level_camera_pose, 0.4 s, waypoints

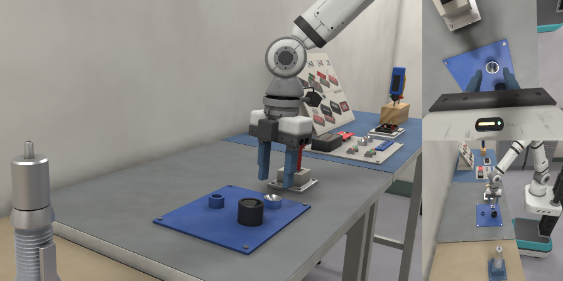R 132 257 805, -1 100 0, 68 1 -73, 48. Camera 1121, 1 23 97, 100 -4 0
R533564451499600500568501427048

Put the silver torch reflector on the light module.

R532573451500600500569500427048
